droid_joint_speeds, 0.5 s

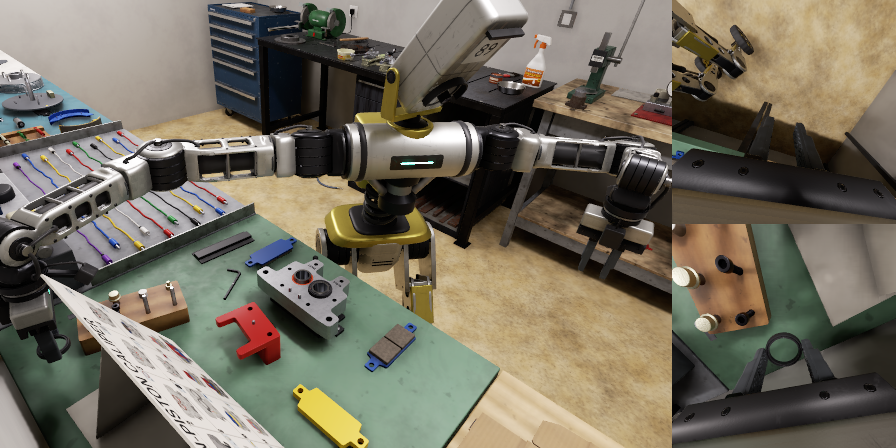R joints 105 85 -107 51 -88 89 -145, 325 -696 71, 0 0 -100, 93 36 0, 48. L joints 91 75 -74 121 99 -104 2, 349 310 146, 0 0 -100, 72 70 0, 28. Torso joints 361. Base. Camera 885 -356 664, -81 20 -56, 20 98 6

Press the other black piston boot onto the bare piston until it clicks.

[0.39, 0.34, 0.37, 0.93, -0.28, 0.70, 0.58, 0.65, 0.03, 0.00, -0.02, -0.01, 0.01, -0.01, 0.00, 0.74, -0.005, 0.000, 0.000, 0.000]
